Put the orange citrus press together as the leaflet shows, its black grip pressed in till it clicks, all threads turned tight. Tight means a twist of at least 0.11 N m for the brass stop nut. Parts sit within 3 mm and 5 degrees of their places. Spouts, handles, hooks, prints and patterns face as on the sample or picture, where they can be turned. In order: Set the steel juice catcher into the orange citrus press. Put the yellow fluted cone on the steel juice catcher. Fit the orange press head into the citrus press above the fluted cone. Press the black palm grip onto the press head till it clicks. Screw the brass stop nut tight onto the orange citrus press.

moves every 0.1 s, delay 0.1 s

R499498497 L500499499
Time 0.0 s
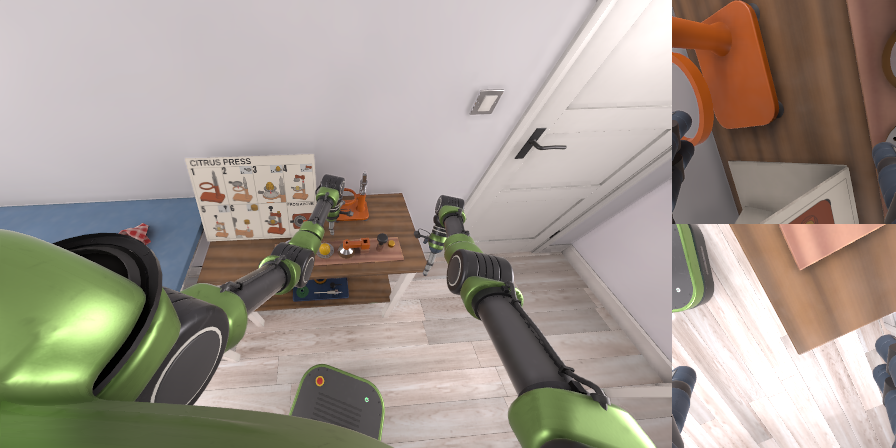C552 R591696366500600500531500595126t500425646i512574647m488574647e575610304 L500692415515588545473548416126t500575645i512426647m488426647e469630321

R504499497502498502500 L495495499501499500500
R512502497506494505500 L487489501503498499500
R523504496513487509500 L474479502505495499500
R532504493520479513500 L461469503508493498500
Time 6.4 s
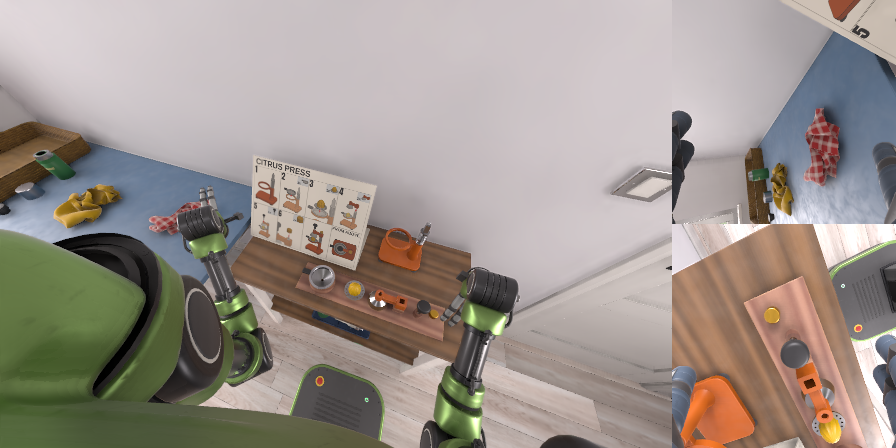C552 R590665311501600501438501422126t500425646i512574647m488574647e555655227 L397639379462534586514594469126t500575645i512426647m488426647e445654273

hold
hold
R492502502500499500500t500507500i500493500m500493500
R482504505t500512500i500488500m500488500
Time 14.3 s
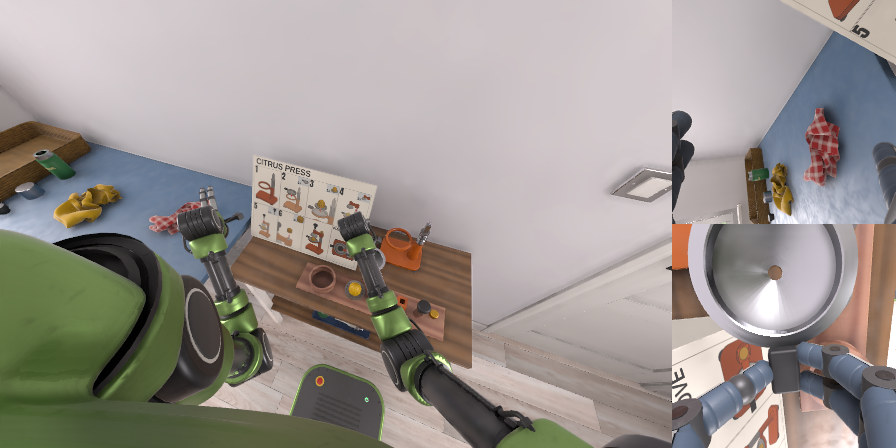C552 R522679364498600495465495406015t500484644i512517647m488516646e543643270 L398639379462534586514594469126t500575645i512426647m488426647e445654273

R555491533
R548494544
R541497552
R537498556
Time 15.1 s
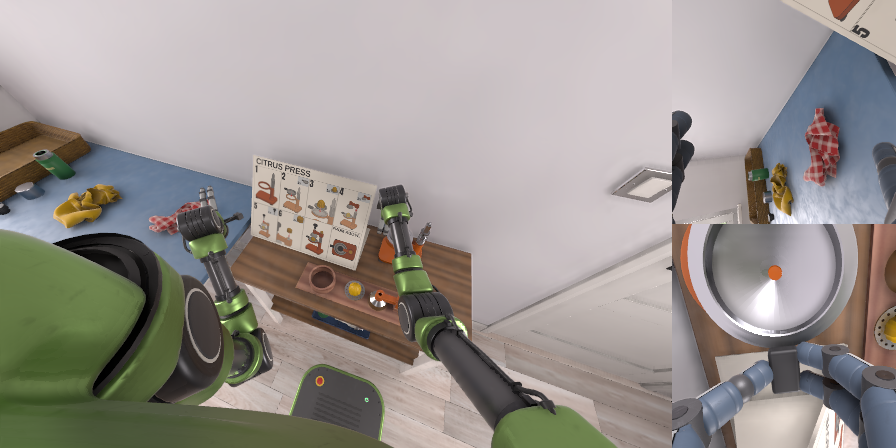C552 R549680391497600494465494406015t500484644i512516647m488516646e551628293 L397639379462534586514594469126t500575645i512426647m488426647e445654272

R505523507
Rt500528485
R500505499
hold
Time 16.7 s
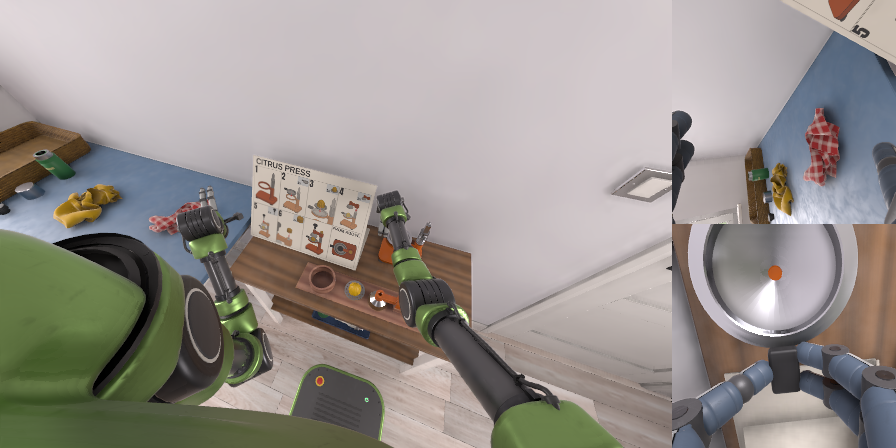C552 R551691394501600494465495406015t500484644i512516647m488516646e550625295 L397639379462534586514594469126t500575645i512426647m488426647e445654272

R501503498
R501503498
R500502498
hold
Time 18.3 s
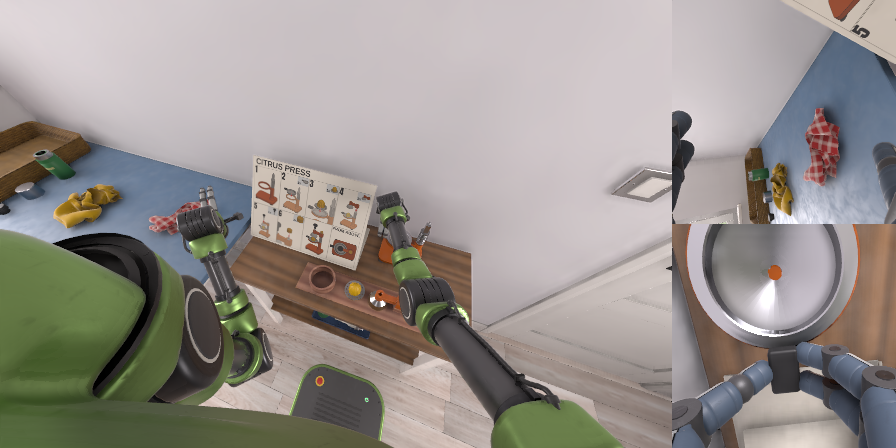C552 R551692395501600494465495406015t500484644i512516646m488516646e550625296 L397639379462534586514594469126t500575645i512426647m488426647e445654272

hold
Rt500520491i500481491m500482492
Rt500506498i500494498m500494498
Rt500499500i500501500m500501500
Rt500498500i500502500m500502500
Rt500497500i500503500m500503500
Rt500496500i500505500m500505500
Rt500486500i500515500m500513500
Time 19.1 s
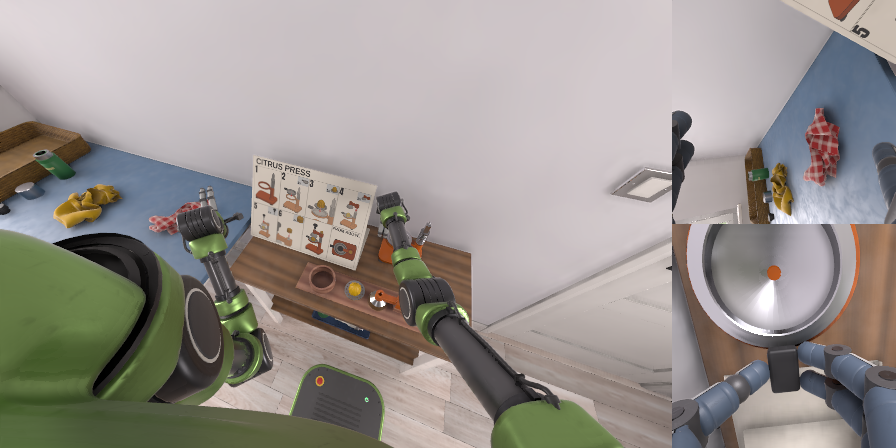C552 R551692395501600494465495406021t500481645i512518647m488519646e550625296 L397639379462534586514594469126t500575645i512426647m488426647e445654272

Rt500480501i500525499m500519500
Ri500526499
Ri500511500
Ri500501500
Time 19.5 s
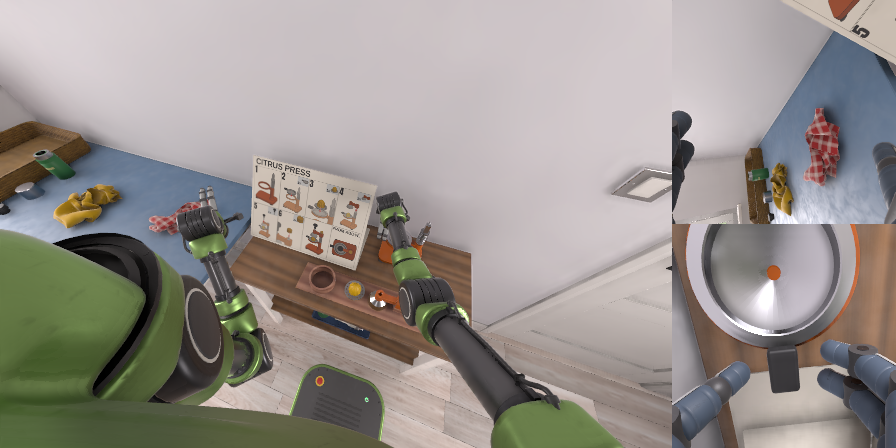C552 R551692395501600494465495406060t500462646i512542646m488536647e550625296 L397639379462534586514594469126t500575645i512426647m488426647e445654272

Ri500496500
R500497498
R500491497i500498500
R498485492
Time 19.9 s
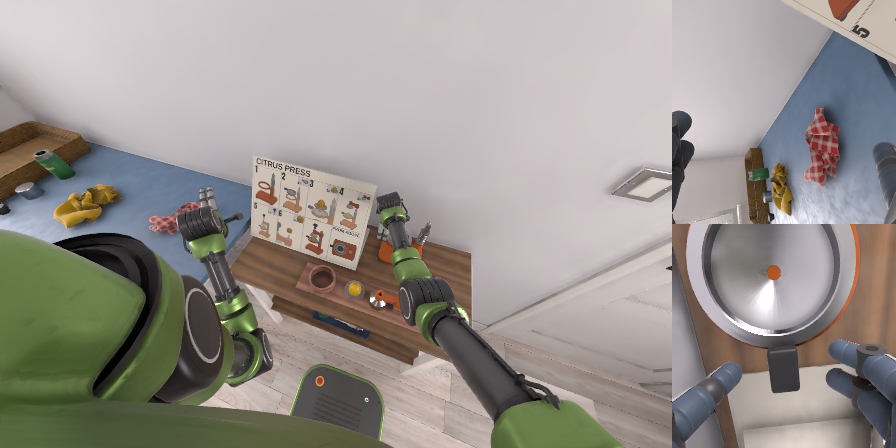C552 R551692395501600494465495406062t500460646i512540646m488538646e550625295 L397639379462534586514594469126t500575645i512426647m488426647e445654272

R494479480
R488478465
R483486450
R478495441
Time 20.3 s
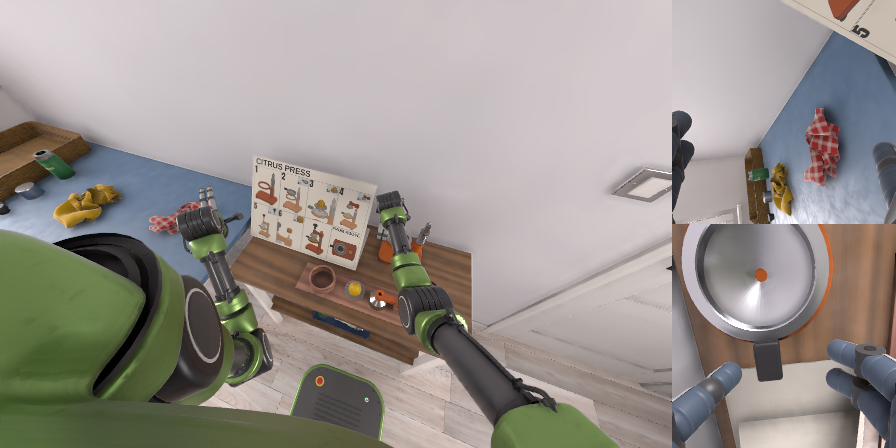C552 R549687390501600494465495406062t500460646i512539646m488538646e550630290 L397639379462534586514594469126t500575645i512426647m488426647e445654272

R474504437500501500500
R470508437500503500500
R467512440501507500500
R463516443502512501500
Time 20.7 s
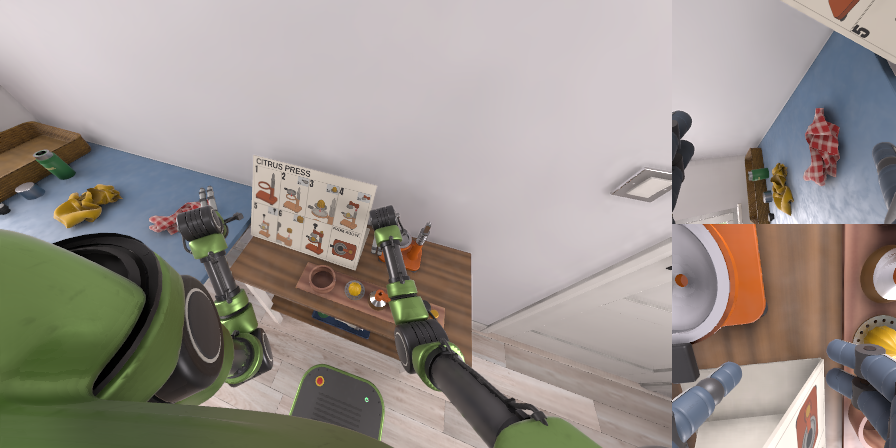C552 R540687370501600495464496407062t500460646i512539646m488538646e547644270 L397639379462534586514594469126t500575645i512426647m488426647e445654273

R461519445503515501500
R460521448503516501500
R462525452503515500500
R467528458503512500500
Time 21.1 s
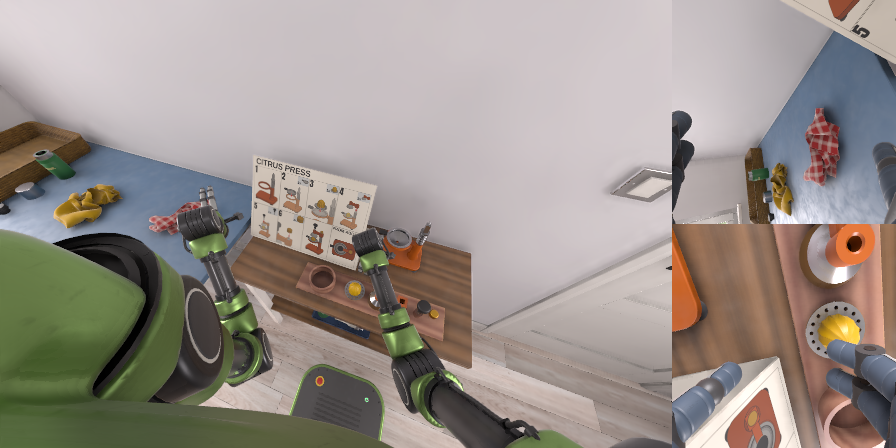C552 R529692355500600498452498413062t500460646i512539646m488538646e546649259 L397639379462534586514594469126t500575645i512426647m488426647e445654273

R476528468
R485524478
R493516488
hold
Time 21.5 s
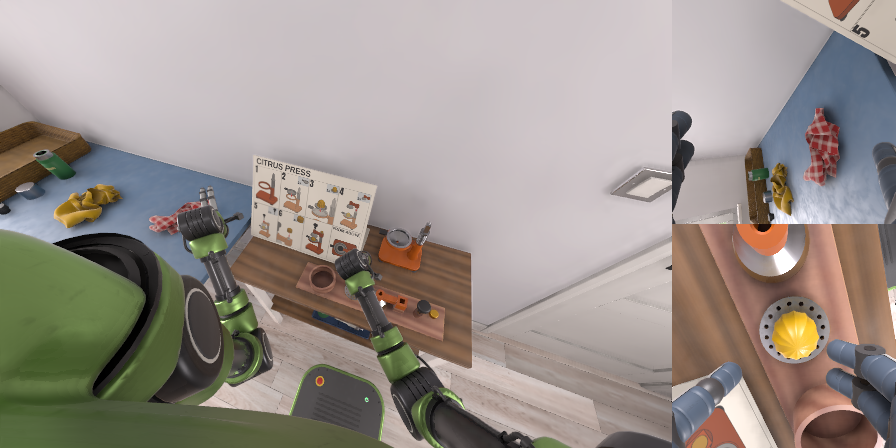C552 R520700344500600500443501418062t500460646i512539646m488538646e545651250 L398639379462534586514594469126t500575645i512426647m488426647e445654273

hold
hold
hold
R500508498500501500500
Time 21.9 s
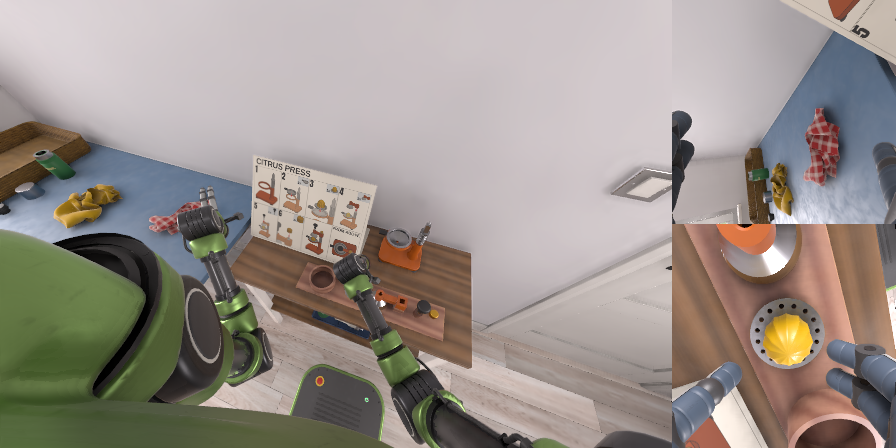C552 R519703343500600500443500418062t500460646i512539646m488538646e545651249 L397639379462534586514594469126t500575645i512426647m488426647e445654273

R500516497
R500526497
R501531497
R501531498500500501500
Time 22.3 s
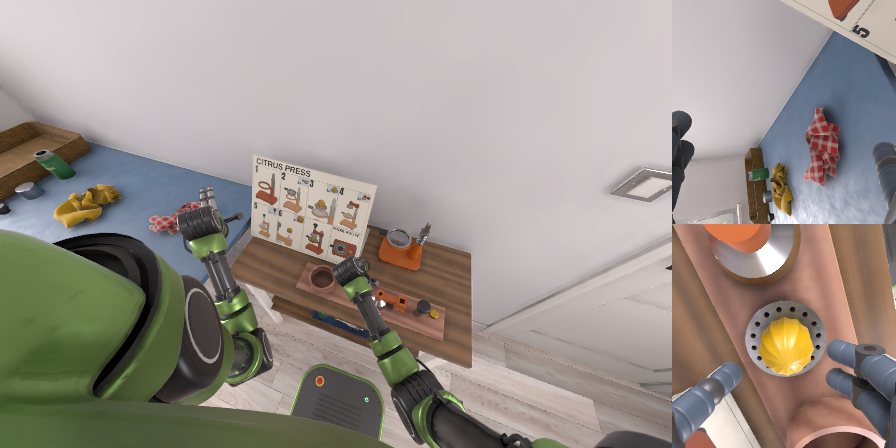C552 R519708342500600500442500419062t500460646i512539646m488538646e545651249 L397639379462534586514594469126t500575645i512426647m488426647e445654273

R501527499
R500517499
R500509499
hold
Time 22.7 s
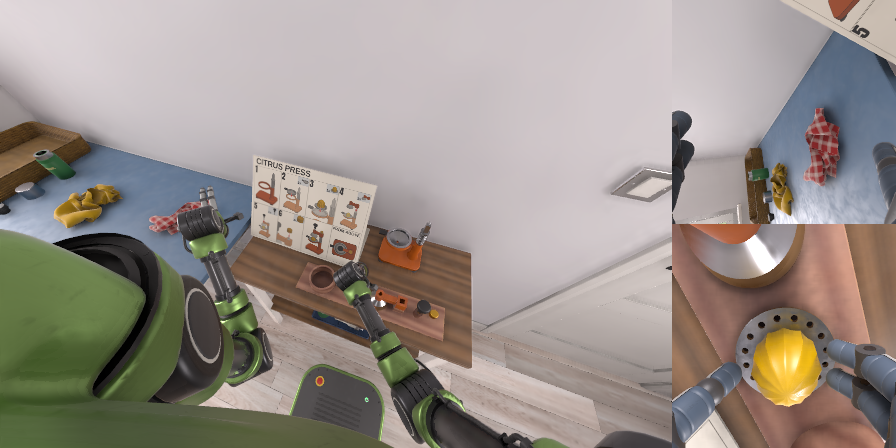C552 R519716342500600500442499419062t500460646i512539646m488538646e545651250 L397639379462534586514594469126t500575645i512426647m488426647e445654273

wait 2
Rt500504500i500496500m500496500
Rt500505500i500495500m500495500
Rt500505500
Rt500505500i500495500m500495500
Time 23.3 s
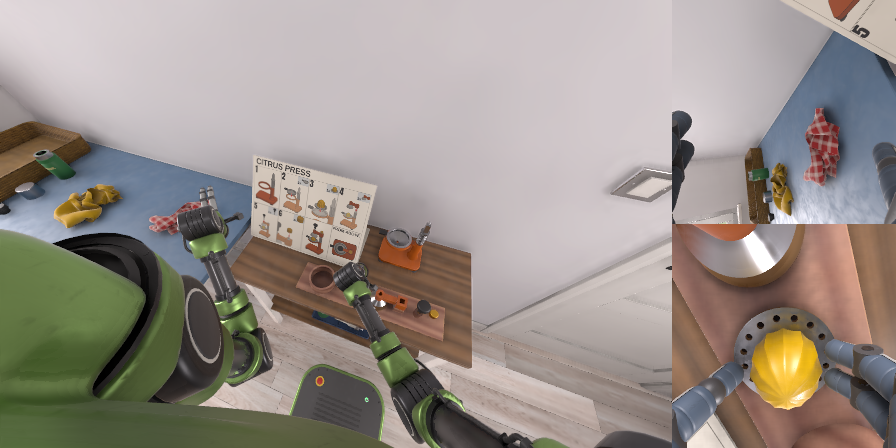C552 R519717342499600500442500419055t500463646i512536646m488535646e545651250 L397639379462534586514594469126t500575645i512426647m488426647e445654273

Rt500505500i500495500m500495500
Rt500505500i500495500m500495500
Rt500505500i500495500m500495500
Rt500500499i500499500m500501500
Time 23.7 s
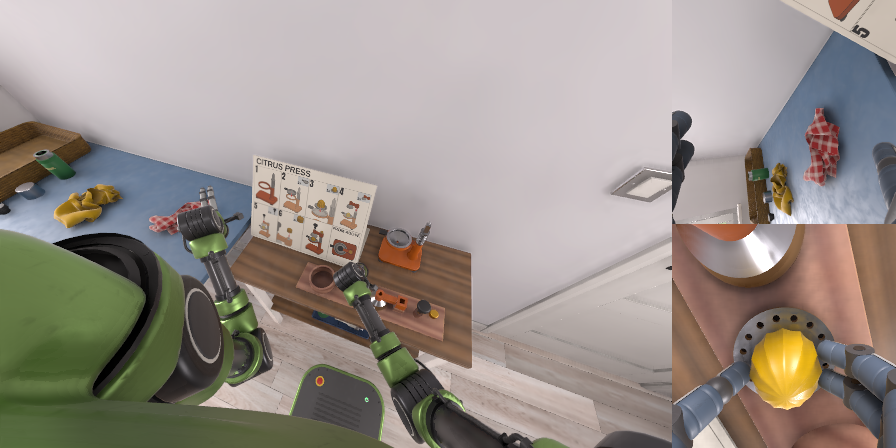C552 R519717342500600500442500419046t500468646i512531646m488531647e545651250 L397639379462534586514594469126t500575645i512426647m488426647e445654273

Rt500506498i500496499m500496499
Rt500512497i500492498m500491498
R501498499t500517495i500489497m500487497
R501491499t500516496
R502482500i500488497
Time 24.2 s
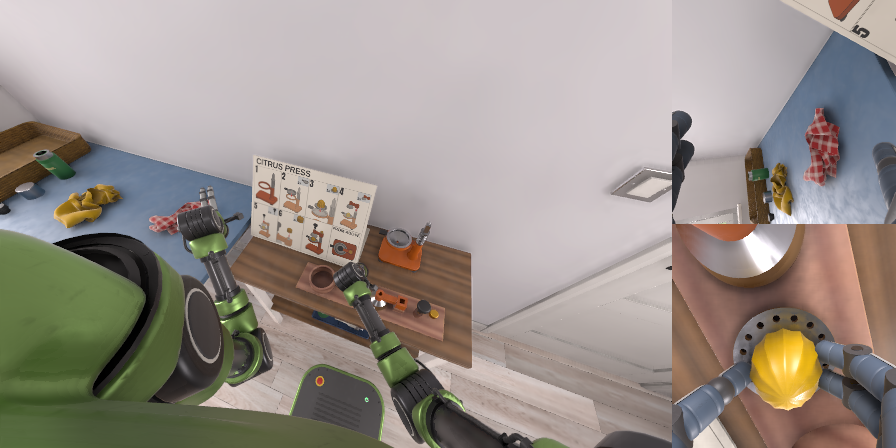C552 R519717342499600500442500419044t500469645i512531646m488531646e545651250 L397639379462534586514594469126t500575645i512426647m488426647e445654273

R505469503i500488498
R509459507500501500500
R517452514500506500500
R524451521500511500500
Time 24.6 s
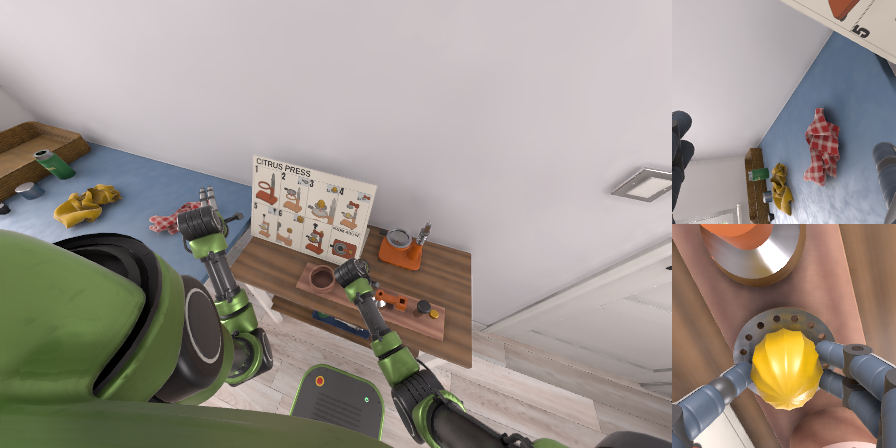C552 R520709343499600500442500419044t500470645i512531646m488531646e545651250 L397639379462534586514594469126t500575645i512426647m488426647e445654273

R532454529499516500500
R537459535499518500500
R540463538500519500500
R542465539500520500500
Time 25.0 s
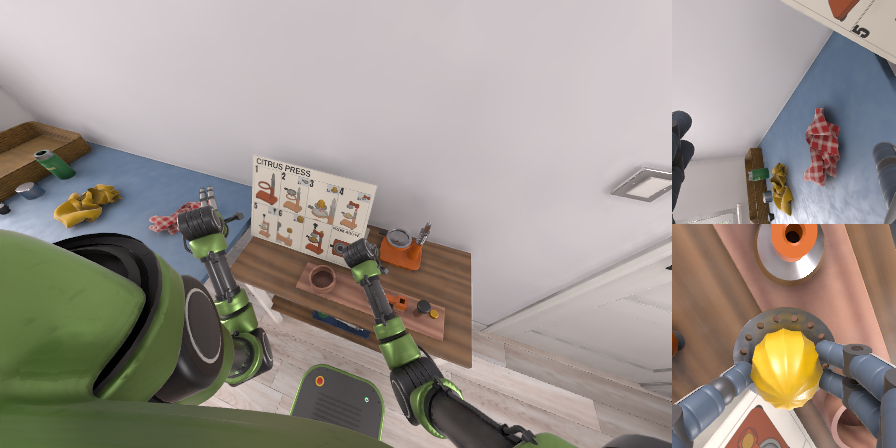C552 R530693353499600499429499430044t500470645i512531646m488531646e545648261 L397639379462534586514594469126t500575645i512426647m488426647e445654273

R543467540500520500500
R544469541500519500500
R546474542500516500500
R547479543500512500500
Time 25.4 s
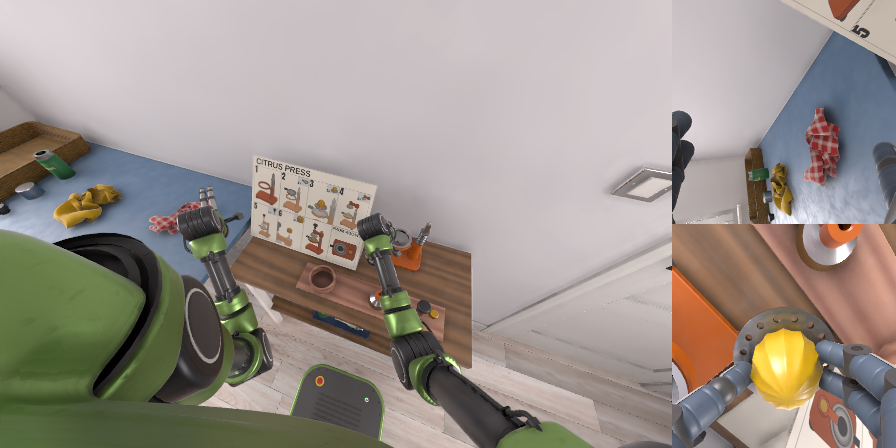C552 R543683366499600499416498446044t500470645i512531646m488531646e546641275 L397639379462534586514594469126t500575645i512426647m488426647e445654273

R548486544
R548492545
R545500542
R540506537
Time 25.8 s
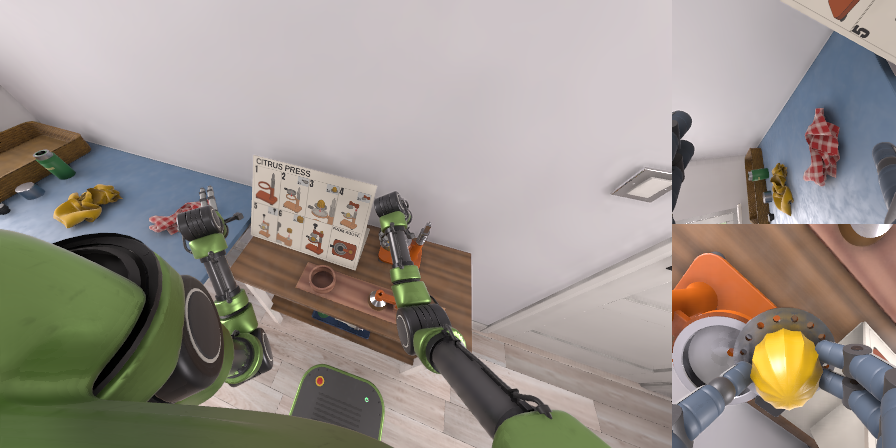C552 R556679378498600499412498453044t500470645i512531646m488531646e550634285 L397639379462534586514594469126t500575645i512426647m488426647e445654272

R529513525501500500500
R517517513
R507514504
hold
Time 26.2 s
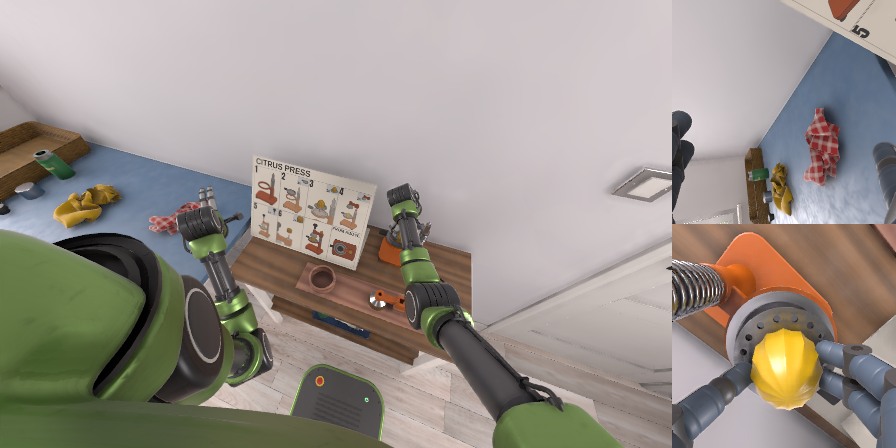C552 R567684389498600499411498454044t500470645i512531646m488531646e554626294 L397639379462534586514594469126t500575645i512426647m488426647e445654272

hold
hold
hold
hold
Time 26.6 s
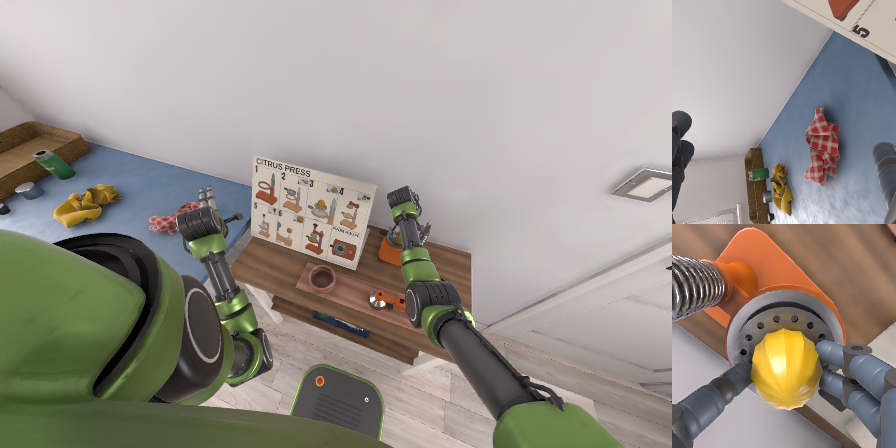C552 R567685389498600500411498453044t500470645i512531646m488531646e554627294 L397639379462534586514594469126t500575645i512426647m488426647e445654272

R500501498
R500502498
R500504498
R501505498
R501506498
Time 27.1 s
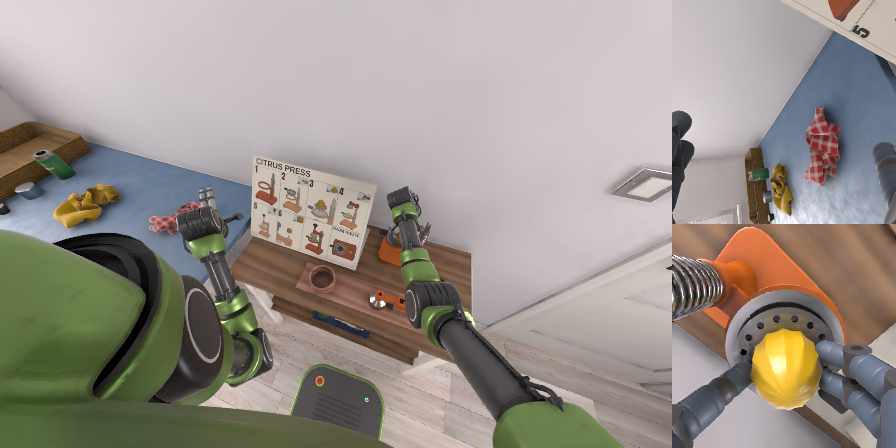C552 R567686389498600500412498453044t500470645i512531646m488531646e554627294 L397639379462534586514594469126t500575645i512426647m488426647e445654272

R501506499t500514497i500487497m500487497
R501506499
R501506499
R501507498
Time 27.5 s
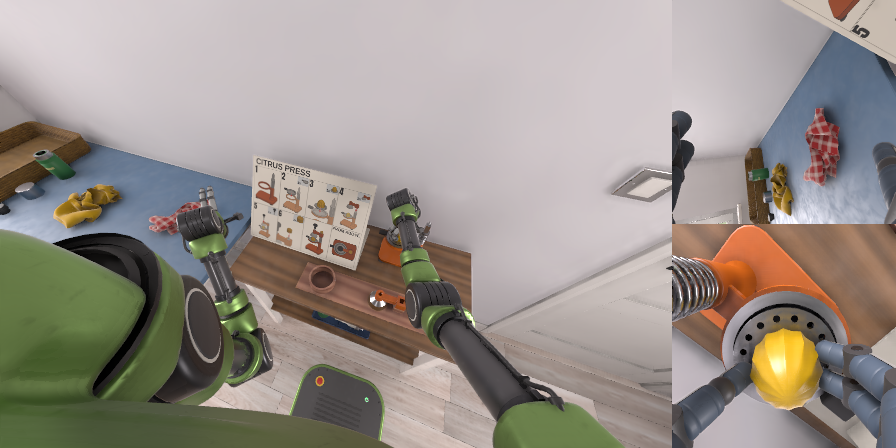C552 R567688389498600500411498454044t500470645i512530646m488531646e554626294 L397639379462534586514594469126t500575645i512426647m488426647e445654272

R500506498
R500507498
R501506499
R501504500
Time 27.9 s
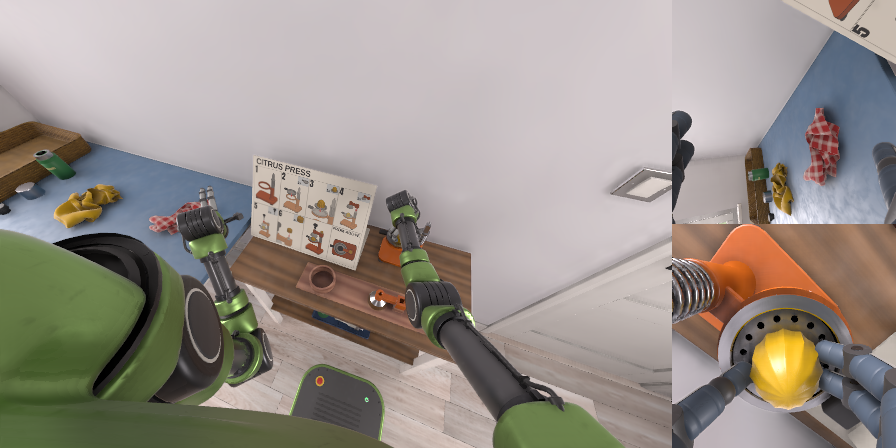C552 R567690389498600500411498453044t500470645i512530646m488530646e554626295 L397639379462534586514594469126t500575645i512426647m488426647e445654273

R501502499
hold
R500500498500500500500
hold
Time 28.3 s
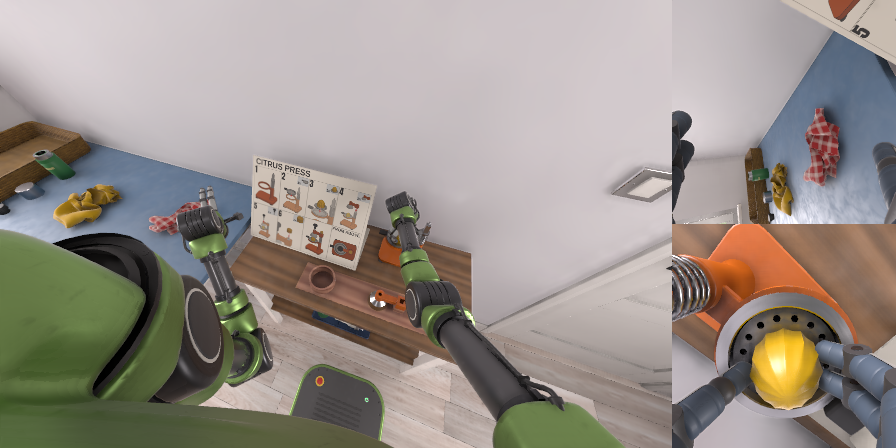C552 R567691389498600499412498453044t500470645i512530646m488530646e554626294 L397639379462534586514594469126t500575645i512426647m488426647e445654272

hold
R501500499
hold
Rt500507499i500494499m500493499
Rt500499500i500499500m500499500
Rt500498500i500501500m500502500
Rt500497500i500503500m500503500
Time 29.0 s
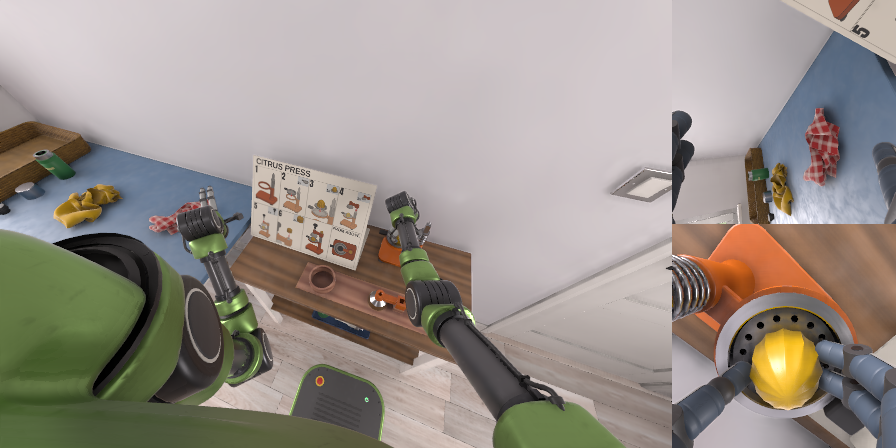C552 R567691389498600499411498453046t500468645i512531646m488531646e554626295 L397639379462534586514594469126t500575645i512426647m488426647e445654272

Rt500497500i500504500m500504500
Rt500494500i500506500m500506500
Rm500504500
Rm500503500
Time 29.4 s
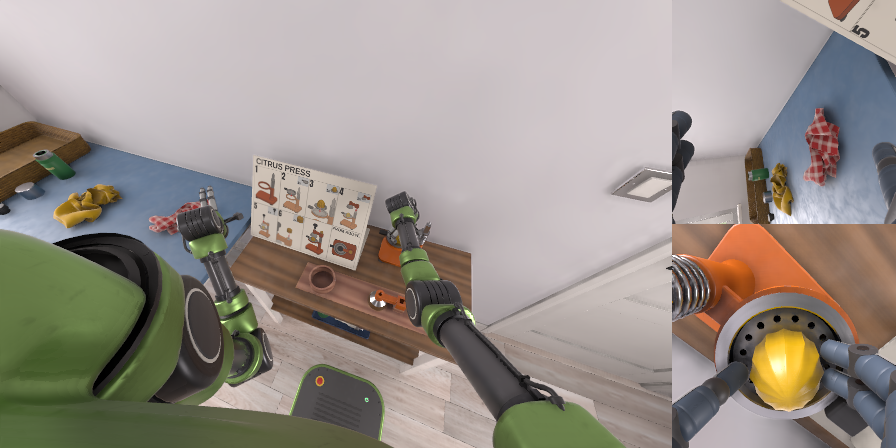C552 R567692389498600499411498453055t500464645i512536646m488536646e554626295 L397639379462534586514594469126t500575645i512426647m488426647e445654272

hold
Rt500497501
R501495499t500497501
R501488499t500496501
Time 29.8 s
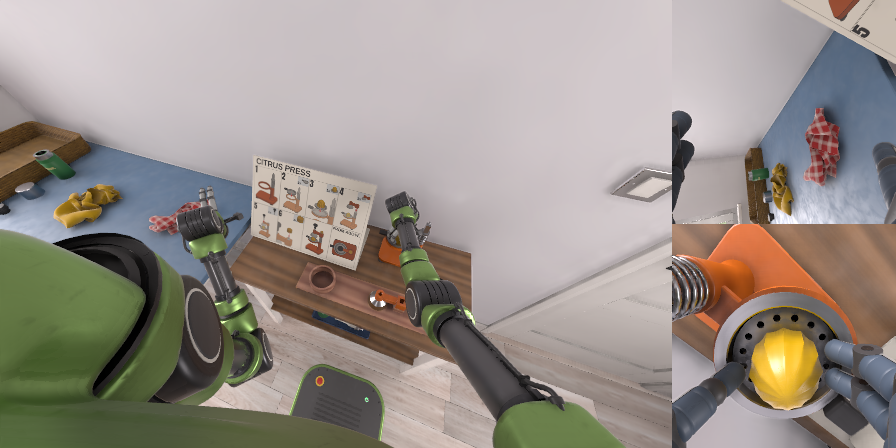C552 R567691389498600499411498453058t500463645i512538646m488537646e554626295 L397639379462534586514594469126t500575645i512426647m488426647e445654272

R500476495
R498464488500499500500t500498500
R494463475500495500500t500501499
R490471459500488500500
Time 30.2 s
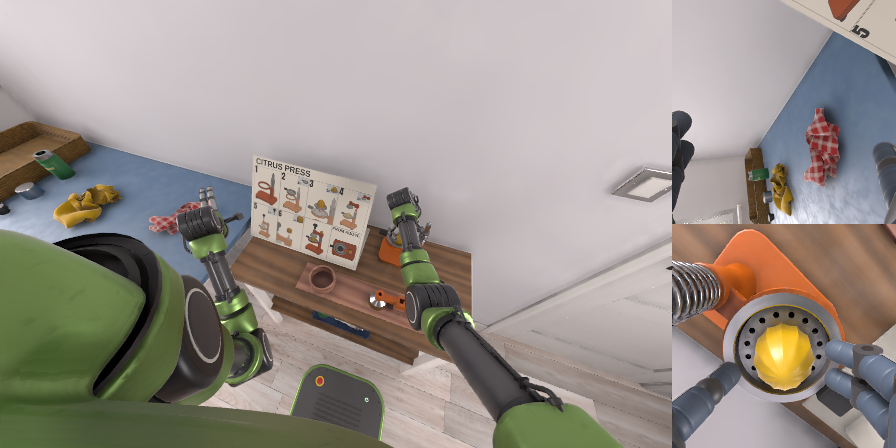C552 R567684387498600499412498453061t500459646i512538646m488537646e554627293 L397639379462534586514594469126t500575645i512426647m488426647e445654272

R487485446500482500500
R485497439500478500500t500501500
R485506436500477500500
R485512436500477500500
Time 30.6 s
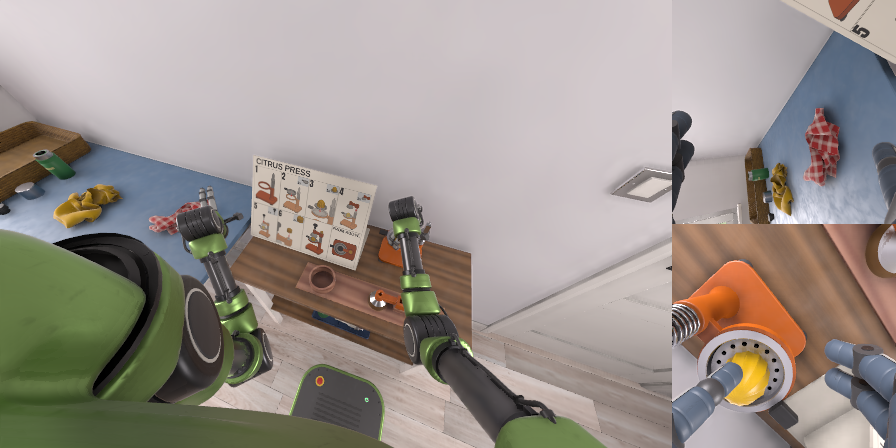C552 R563679372499600500422499438060t500461645i512538646m488537646e553639279 L397639379462534586514594469126t500575645i512426647m488426647e445654272

R485516437500477500500
R484518438500476500500
R484519438500476500500
R485520438500476500500
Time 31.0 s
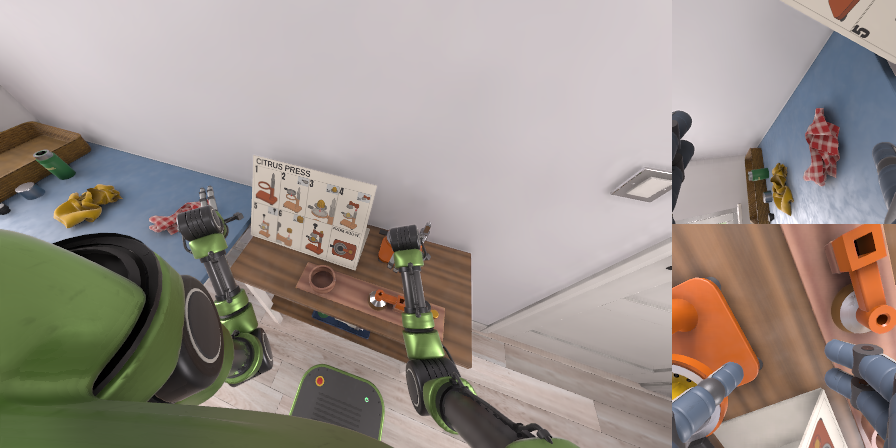C552 R557685350499600500443499418059t500461645i512538646m488537646e553651252 L397639379462534586514594469126t500575645i512426647m488426647e445654273

R486522441500478500500
R487526446500481500500
R489528456500487500500
R492527468500492500500
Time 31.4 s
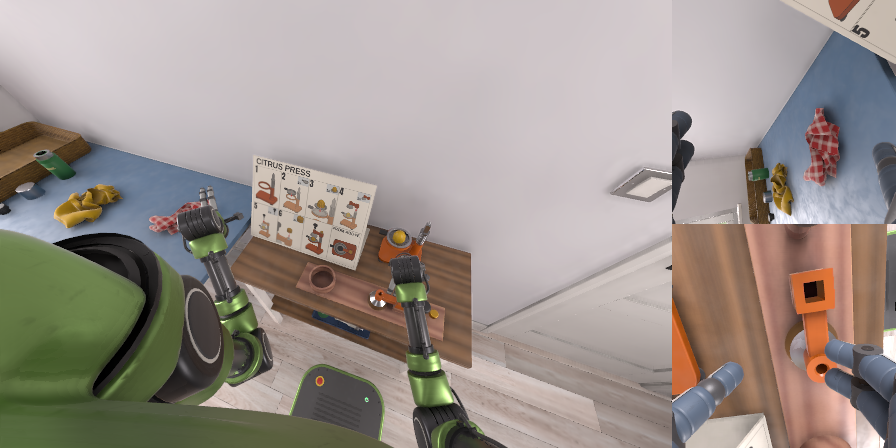C552 R552693333500600500463500407059t500461645i512538646m488537646e555654233 L397639379462534586514594469126t500575645i512426647m488426647e445654273

R496521480
hold
hold
hold
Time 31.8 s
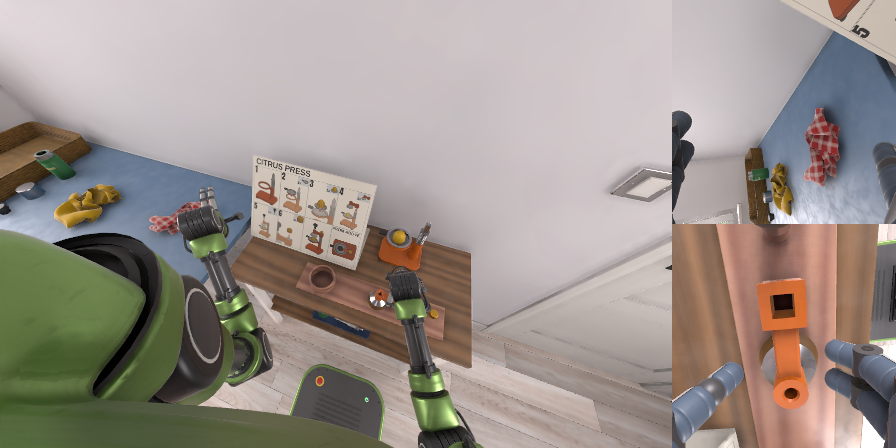C552 R551698328500600500466500406059t500461645i512538646m488537646e555655227 L397639379462534586514594469126t500575645i512426647m488426647e445654273

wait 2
R500505498t500508500i500492500m500492500
R499511498t500502500i500499500m500499500
R499519497501501500500t500507499i500495499m500495499
R499523498t500505500i500495500m500495500
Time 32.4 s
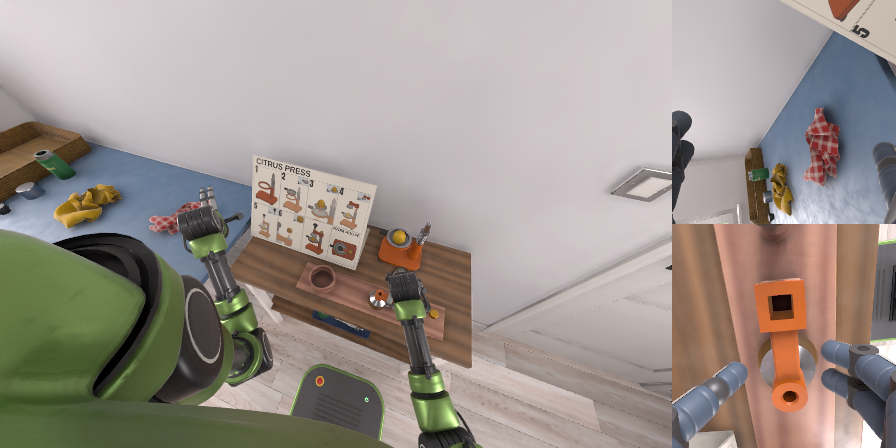C552 R551699328500600500466500406052t500465645i512534647m488534646e555655227 L397639379462534586514594469126t500575645i512426647m488426647e445654273

R500524498i500495500m500495500
R500520498t500504501i500496501m500496501
R500513498t500503500i500496500m500496500
Rt500504499
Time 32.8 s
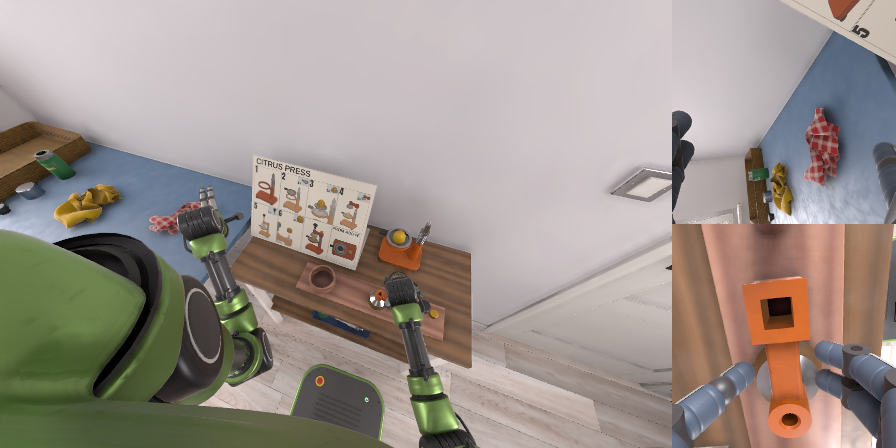C552 R551707328500600500465500406042t500471645i512530647m488529647e555655225 L397639379462534586514594469126t500575645i512426647m488426647e445654273

Rt500510497i500492498m500492498
Rt500502500i500498500m500498500
Rt500506499i500495499m500495499
Rt500495502i500502501m500502501
